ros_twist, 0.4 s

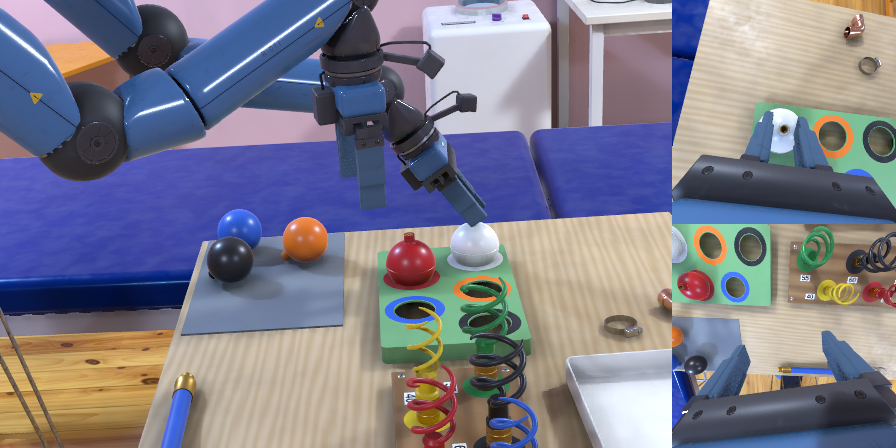R 556 40 1066, 1 2 -100, 18 -98 -1, 94. L 719 329 901, 57 -5 -82, -9 -100 0, 29. Camera 531 -1161 1513, -1 92 -38, 100 -2 -8

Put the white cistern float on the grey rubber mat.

right_twist: {linear: {x: 0.000, y: 0.000, z: 0.000}, angular: {x: 0.00, y: 0.00, z: 0.00}}
right_gripper: {position: 0.094}
left_twist: {linear: {x: 0.001, y: 0.000, z: -0.002}, angular: {x: 0.00, y: 0.00, z: 0.00}}
left_gripper: {position: 0.000}
